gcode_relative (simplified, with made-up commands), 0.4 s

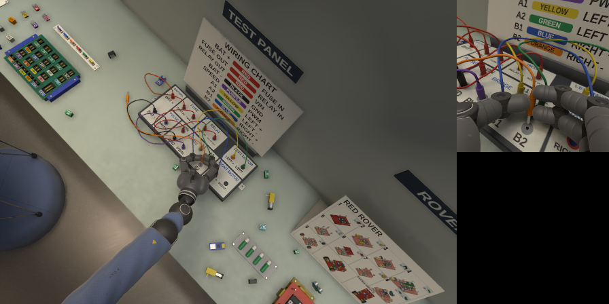R 882 -497 74, 71 57 -42, 66 -75 9, 3, tips 0 -15 159, 15 9 160, -15 10 160. Base. Camera 619 -747 1277, 28 17 -94, 83 -53 15

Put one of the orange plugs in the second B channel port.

G91 G1 X-2.3 Y-2.0 Z-8.4 A0.5 B-0.1 C-0.4 S0.0
